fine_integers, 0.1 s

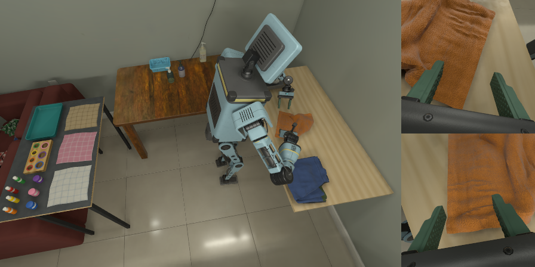R 362 -123 892, 29 70 -66, 93 -37 1, 64. L 430 95 896, -22 -72 -66, -96 29 1, 65. Base. Camera -341 -901 2207, 5 55 -83, 99 -15 -4
36224,-12274,89196,-20703,-14137,-9546,6376,43023,9548,89593,14237,-18995,6331,6478,0,0,0

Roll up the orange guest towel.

35806,-11664,88789,-21036,-13728,-9826,6376,43871,10326,88875,13316,-19290,6048,6603,1,-4,0
